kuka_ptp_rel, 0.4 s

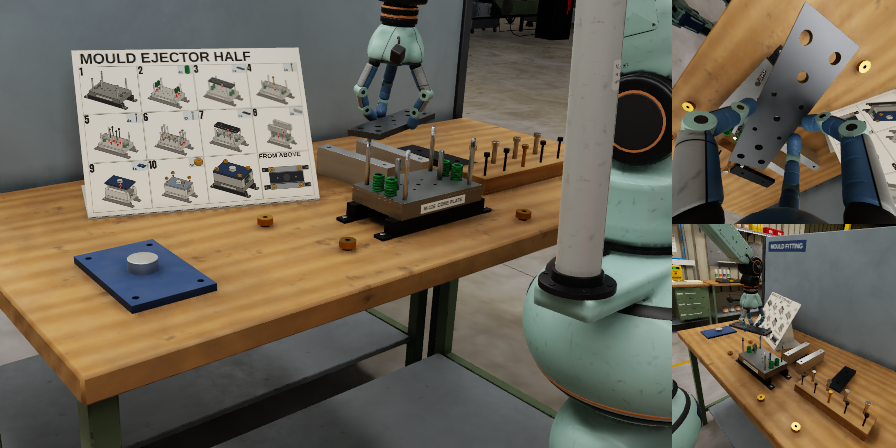R joints -12 7 116 0 51 -7, 401 88 1095, 3 3 -100, 95 32 3, 49, tips 0 -43 147, 15 23 143, -14 23 142. Torso joints 318. Base. Camera -540 974 1380, 72 -60 -35, -63 -78 4

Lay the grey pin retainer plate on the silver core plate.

PTP_REL {A1 7.54, A2 0.25, A3 0.15, A4 0.32, A5 -0.41, A6 3.03}
GRIP(34.4)
